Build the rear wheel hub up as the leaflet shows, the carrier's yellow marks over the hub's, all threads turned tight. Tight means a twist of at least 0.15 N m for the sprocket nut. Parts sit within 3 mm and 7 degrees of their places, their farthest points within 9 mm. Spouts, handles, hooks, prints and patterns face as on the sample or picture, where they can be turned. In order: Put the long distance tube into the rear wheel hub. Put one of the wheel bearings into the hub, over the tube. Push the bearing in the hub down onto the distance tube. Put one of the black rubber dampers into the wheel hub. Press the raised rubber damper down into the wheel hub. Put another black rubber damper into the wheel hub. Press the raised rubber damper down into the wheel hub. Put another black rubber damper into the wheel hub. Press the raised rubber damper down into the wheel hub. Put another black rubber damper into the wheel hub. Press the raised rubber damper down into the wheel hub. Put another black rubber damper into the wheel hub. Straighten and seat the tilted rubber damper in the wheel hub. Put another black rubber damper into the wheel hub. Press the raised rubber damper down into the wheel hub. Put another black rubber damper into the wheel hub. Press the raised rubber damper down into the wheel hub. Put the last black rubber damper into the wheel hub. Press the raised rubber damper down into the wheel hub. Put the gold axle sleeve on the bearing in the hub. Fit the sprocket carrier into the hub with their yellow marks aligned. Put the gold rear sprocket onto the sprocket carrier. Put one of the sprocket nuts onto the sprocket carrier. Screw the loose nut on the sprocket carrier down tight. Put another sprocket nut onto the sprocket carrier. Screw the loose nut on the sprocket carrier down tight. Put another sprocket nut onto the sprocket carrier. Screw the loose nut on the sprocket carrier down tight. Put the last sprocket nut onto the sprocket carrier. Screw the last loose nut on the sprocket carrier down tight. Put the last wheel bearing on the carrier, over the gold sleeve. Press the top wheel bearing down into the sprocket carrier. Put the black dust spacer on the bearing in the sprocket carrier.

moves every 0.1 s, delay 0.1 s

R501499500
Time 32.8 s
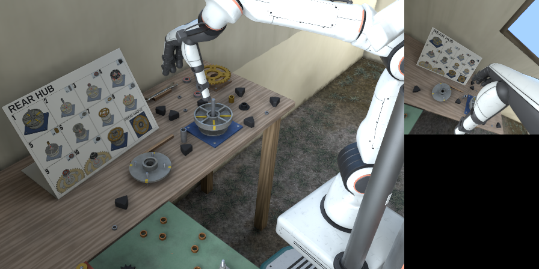C540 R486651482501600500438501579136t521485675i530648677m506649678r482650673l460647646e610617455

Ri499500500m500498500
Ri497500500m500473498r500485502l500497502
Ri494500500m501437479r501441491l502469509
Ri493500499m502424446r502417458l509424494
Rm503447440r503432425l510415454
Rm502479459r502470436l506448436
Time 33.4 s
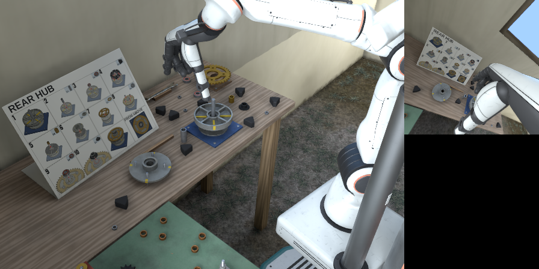C540 R486651482501600500438501579103t521484675i523645677m507572638r484571645l467585649e610617455

Rl501487452
R501500501m500499491r501500492l500501483
Rm500500493r501500497l501500496
Rl501500497 B502497500
Rl501500497 B508490500
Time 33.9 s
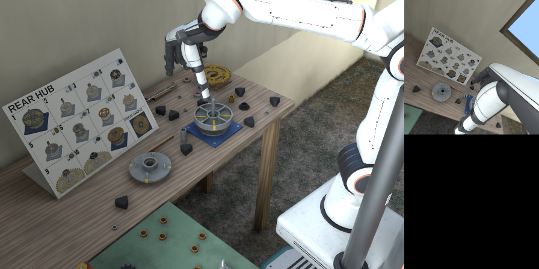C540 R486652482501600500438501579097t521484675i522643678m509562607r486557595l469554589e610617455

B516480500
Rl501501498 B524470500
B531463500
Rl500501499 B535458501
Rl500500499 B538453501
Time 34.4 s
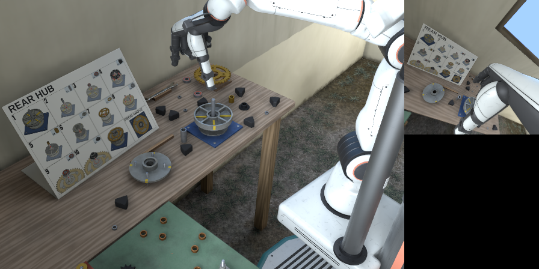C540 R491651501501600500438500579097t521484675i522643678m509562605r486557594l470555585e615617476

B540451500
B540452500
B537455501
B533459501
B527466500
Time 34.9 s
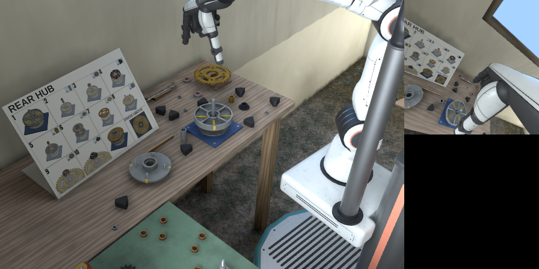C540 R497652533501600500438501578097t521484675i522643678m509562605r486557594l470555585e622617508

B521475500
B514483500
hold
hold
hold
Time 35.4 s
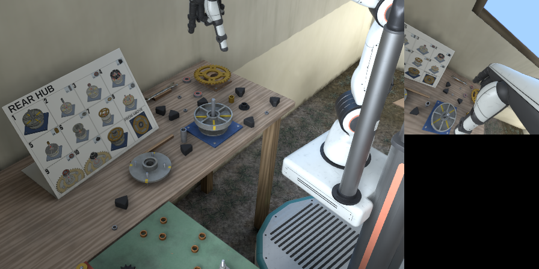C540 R500652546501600499438501578097t521484675i522643678m509562605r486557594l470555585e624617518

hold
hold
hold
R501495500e500495500
R501487500e500488500
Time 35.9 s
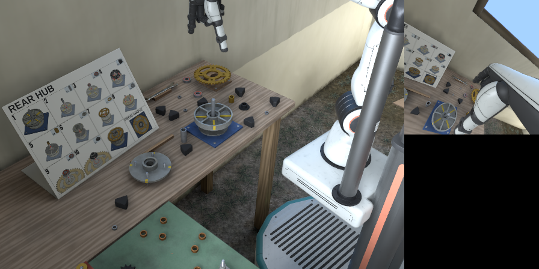C540 R500651545501600500438501578097t521484675i522643678m509562605r486557594l470555585e624616518

R501480501e500482500
R501480501e500480500
R501484501e501483500
hold
hold
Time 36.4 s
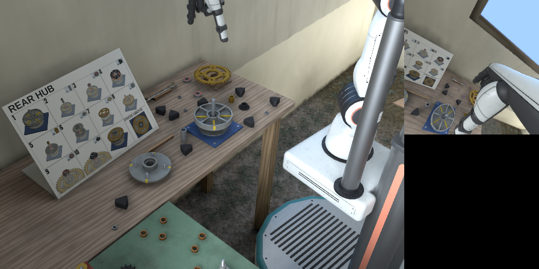C540 R500642545501600500438501578097t521484675i522643678m509562605r486557594l470555585e624608518

hold
hold
hold
R501499500t500502501i499500500
R500500499t500507501i500494500
R498508498500498501500t500511501i500490500
